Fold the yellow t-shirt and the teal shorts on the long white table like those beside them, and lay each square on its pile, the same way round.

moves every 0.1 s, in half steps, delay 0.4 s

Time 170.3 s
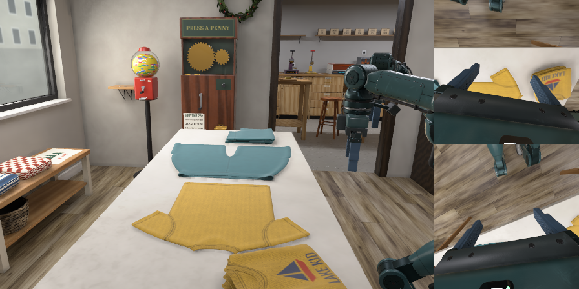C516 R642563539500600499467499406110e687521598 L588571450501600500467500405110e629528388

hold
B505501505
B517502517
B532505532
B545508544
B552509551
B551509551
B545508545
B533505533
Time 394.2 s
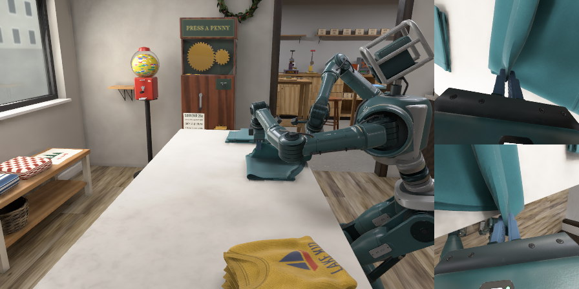C516 R603608602498588548506452587008e637514628 L549607605509588547494548412008e564577511

R499522480508498501500e474542490 L500522478507500498500
R500518483506498500500e480536490 L498520482507500498500
R499516485504500500500e485530490 L499516487
R499512487504500500500e486524491 L499514487504500500500
R500510489e490520492 L500510489
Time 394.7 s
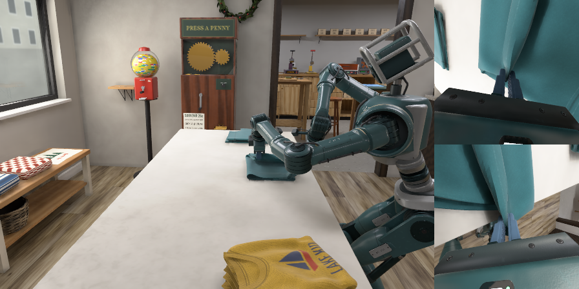C516 R602616595499583556506445583008e629524620 L549615598509583555494555417008e567583499

R500506494502500501500e494512498
hold
L500500500
hold
hold
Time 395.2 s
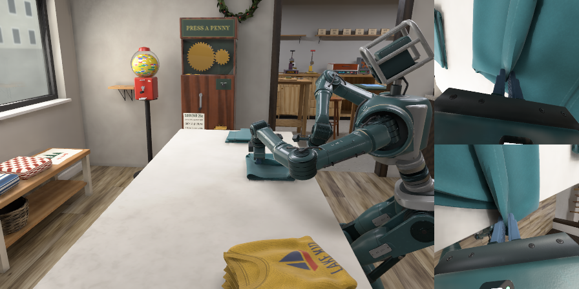C516 R602619592499581559505441581008e624532617 L548619594509581558495558419008e569586493

R500500496 L499500497502500501500
R499502491498500499500e494514504 L498500493
R499502487e491520512 L500500489
R498500484496500500500e492520505 L501500487
R498500482 L499500487
R498502482497500501500 L499500487503502499500
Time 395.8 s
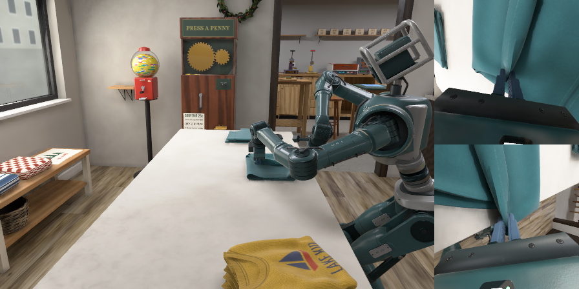C516 R602619591499581559506441581008e624533617 L548619594509581558494559419008e569586492

R498502482496500500500 L499500487
R498502482 L499500487
R499502487 L498498489
R500502489498500499500 L499498491
R500500494 L500500496
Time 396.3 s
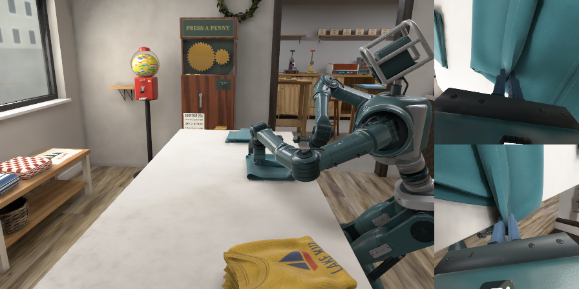C516 R602620587499583556506444582008e622537617 L548619591510580559494560420008e570586489

hold
hold
R500498500497500501504 L500498500500500500504
R500498500497500501508 L500498500497500501508
R500496500497500501500 L500496500496500500500
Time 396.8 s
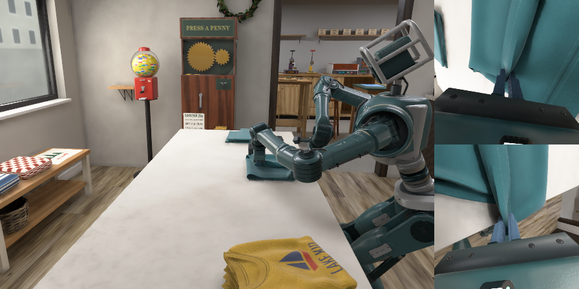C516 R601620584499584555506445584008e622538616 L548619588510580559494560420008e571586487

R500496500496500500507 L500496500496500500507
R500496500494502500500 L500496500496500500500
R500496500494500500507 L500496500494500500506
R501496498494500500500 L501494498493500502500
R499494497494500500506 L501494498491500501507
R499492497494500500500 L499494497491500501500
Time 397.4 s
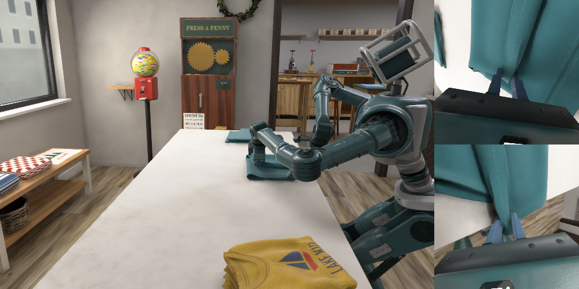C516 R601619584498585553506448585023e622537618 L548618588510581557494558419023e570585488

R500492496493500502500 L500492496489500500500
R500488494491500501500 L500488494489500500500
R498484493489500500500 L499486491487500501500
R499482491487500501500 L499482491485498501500
R499478491487500501500 L499480491485500501500
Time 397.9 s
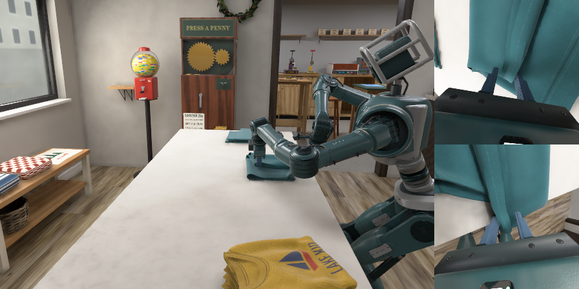C516 R601618583499588547506453588036e623536621 L548617588509585551493552415036e569583490

R500476494487500501500 L500478494485500501500
R501476498485500501495 L501478498484500502495
R502474501485500501500 L499476502482500502500
R501474503485500501494 L500474504480500501491
R500476506483500500500 L502478507480500501500
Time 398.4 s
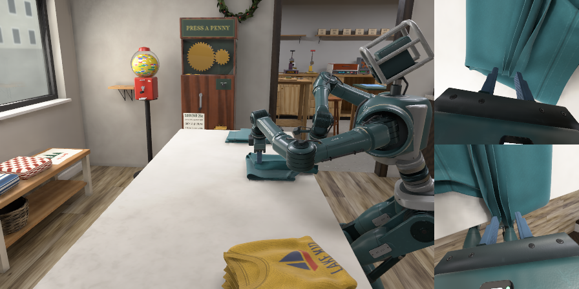C516 R601613581497593538507463592036e624534626 L548613586508591540493541409036e567579494

R501480509483500500494 L501482509482500502494
R501486513485500501500 L499486513485500501500
R502492516487500501493 L502492518487500501493
R501494524489500502500 L503494525487500501500
R503496531489500500495 L503494531487500501495
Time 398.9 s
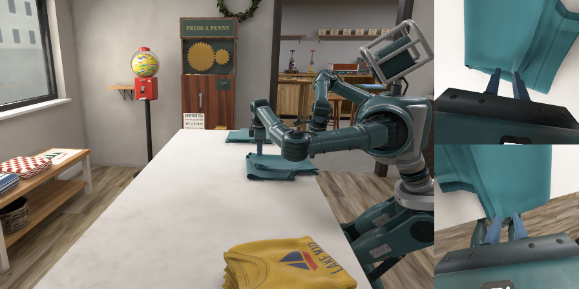C516 R601606582497597523507477597026e627532636 L548606586507597524493525403026e564573503

R504498536487500499500 L504496536487500501500
R503498537487500499500 L505498538487500501500
R501498524 L503498525491500501500
hold
hold
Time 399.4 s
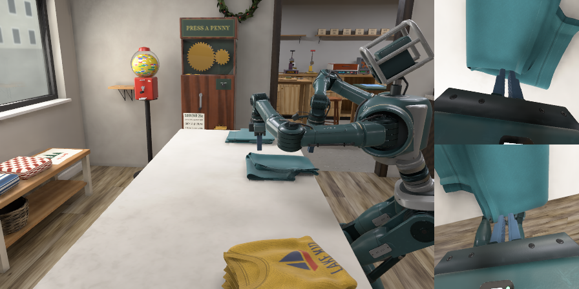C516 R602604587495599511507489599005e632532648 L548604592506599511492512401005e563569515

R500500500
R500504500 L500504500
R495520496496500500500 L497520497496500500500
R493540491491500501495 L495538492491500501495
R491552490489500500500 L495552492489500500500
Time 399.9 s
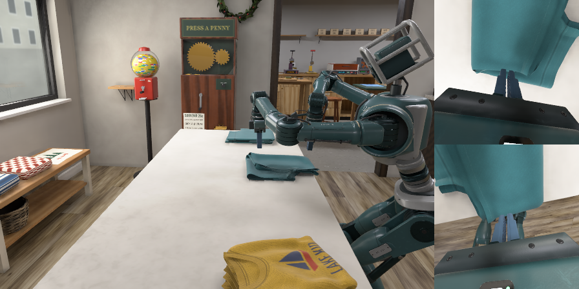C516 R602604592496600506507495600006e636534656 L549604597506600505492505400005e563567524

R491556490487500501500 L497556492489500500500
R494554493489500502500 L498552495491500501500
R498548499 L499546497493500502500
R500536500 L498536499
R501526498 L498528499
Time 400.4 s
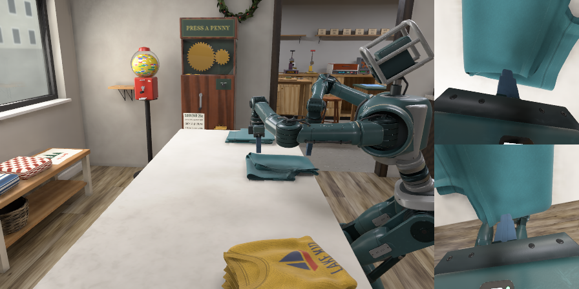C516 R601611591495600500507500600000e634539657 L548611596505600499492500400000e563569524

R500516500 L500518500
R500510500 L500510500
R500508500 L500506500
R500506500 L500506500
R500504500498500499500
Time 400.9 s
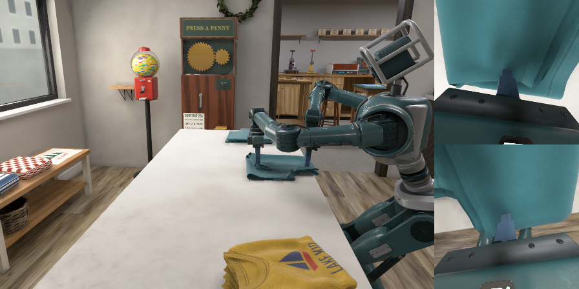C516 R600623590494600496507505600000e632546658 L548622595505600494492494400000e564574526

hold
hold
R500502496500500500513 L500502496500500500513
R501504492500500500520 L499502491500500500520
R500504489 L500502489
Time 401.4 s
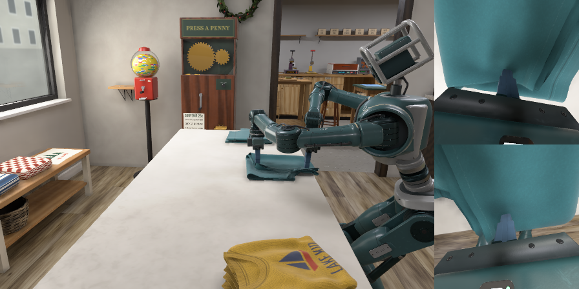C516 R600624590494600495507505600000e632547658 L548624595504600494492495400000e564574526

R499504491501500498523 L500502489501500498520
R498504493 L499502491
R499504491500500500515 L499502491500500500513
R500504489 L500504489
R499504491500500500512 L500504489500500500512
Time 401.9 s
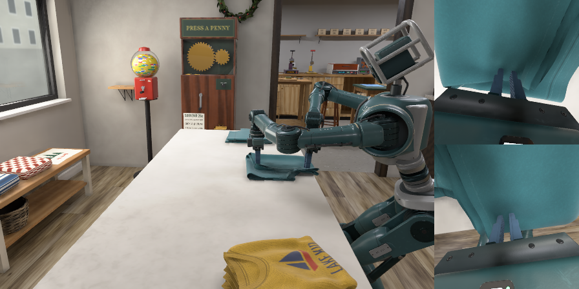C516 R600624589494600495507506600013e631547657 L547624593504600494492495400015e564575524

R500504489 L498502489
R500504489500500500512 L498502489498500499512
R500504489 L499502487
R500504489501500498512 L501502487500500500512
R500504489 L500502489
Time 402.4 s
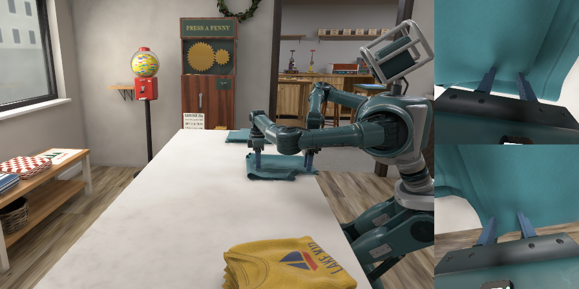C516 R600624586494600495507505600045e630547655 L547624591504600495492495400046e563575521

R498504489498502499512 L498502489501500498511
R500502489 L499502487
R500504489498500499511 L501502487498500499512
R500504489 L500502489
R500504489 L498502489
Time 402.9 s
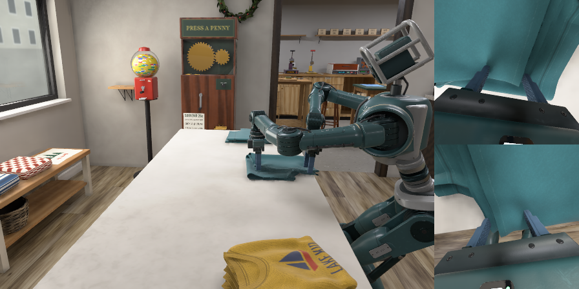C516 R600624582494600496507504600072e628547652 L547623587504600495492495400072e563575518

R499504491 L499502491500500500497
R498502493 L498502493
R500502496 L500502496
hold
hold
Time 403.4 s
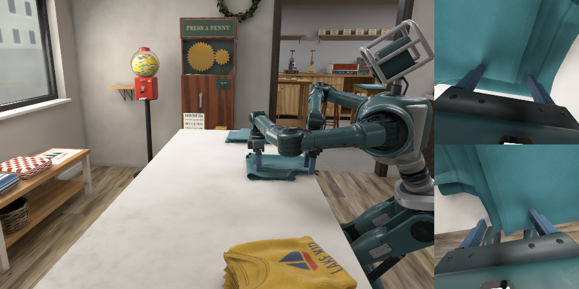C516 R599624580494600496507505600092e627547649 L547623584505600495492495400093e563575515

L499502497498500499500
hold
L500502500498500499503
hold
hold
L500502500500500500497
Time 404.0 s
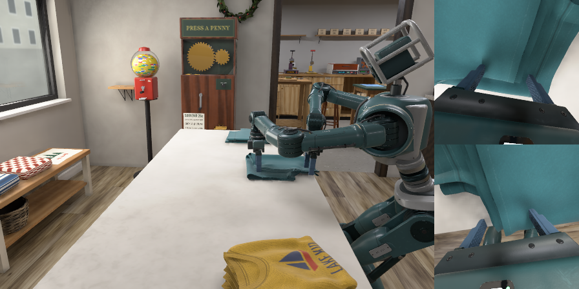C516 R599624579494600496507505600092e626548649 L547623583505600495492495400090e563575514

hold
R500500500 L500498500
R500492500 L500492500
R501484498498500499497 L500484500497500501497
R500480500 L500478500
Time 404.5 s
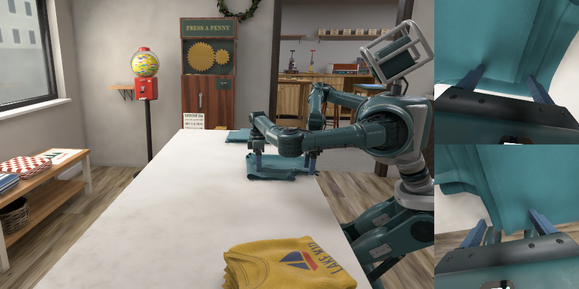C516 R599624579494600496507505600092e626548649 L547623583505600495493495400090e563575514

R500478500500500500496 L500476500500500500500
R500476500e505480498 L500476500
R500478500 L500478500
R500480500 L499480502
R500484504500500500492 L500484506498500499491
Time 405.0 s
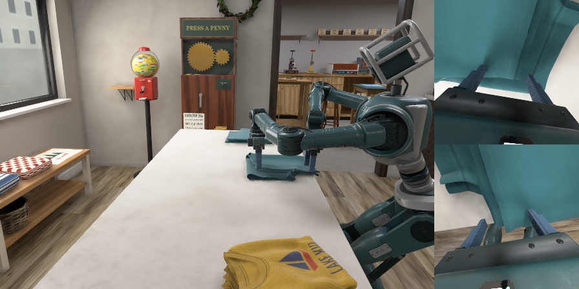C516 R599620579495600495507505600086e627546649 L547620583505600494493494400087e563573514

R499488513497500501500 L499488513e499482515
R500490528496500500493 L498492527497500501489
R502490546 L497494542496500500500
R502492561497500501493 L498494557496500500493
R503494572496500500500 L498496568
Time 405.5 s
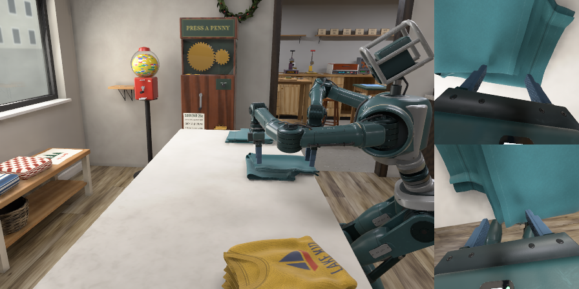C516 R599615579495600495507505600078e628543649 L547614584505600494492494400078e563571515

R504494574496500499493 L496496571497500501493
R503496572496500499500 L497496570496500500500
R502498563497500501496 L498498561496500500495
R502500552498500499500 L498500551
R501502541498500499497 L499502540
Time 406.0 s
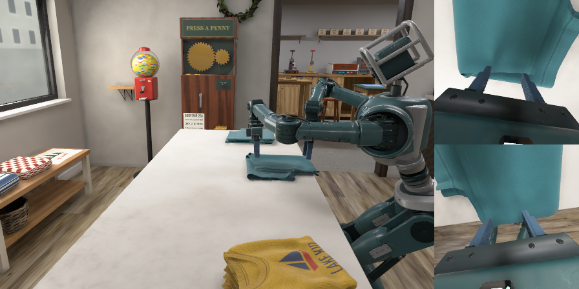C516 R600613594494599491507509599060e637543662 L546613598505599491493491401060e564567530

R502504535 L499504536
R501508530 L499506532500500500495
R500510528 L500508528
R500510523500500500496 L500512523
R501510520 L501512520
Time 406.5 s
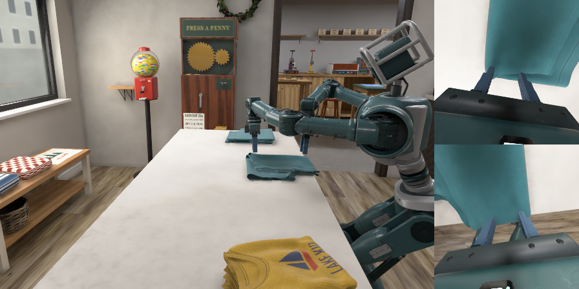C516 R601613609494599488507512599050e647546674 L546613613505599488493488401052e570565549

R501510515 L501510515501500503497
R499508513e507496505 L499508513
R501506509 L500506511500500500500
L500504504
R500502500500500500497
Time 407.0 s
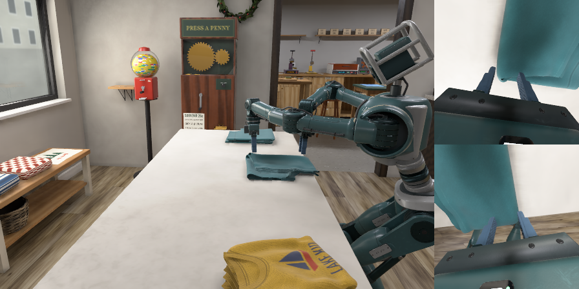C516 R601615616494599488507512599046e652548678 L546615619505599488493488401044e575565558

hold
R500500500
hold
hold
hold
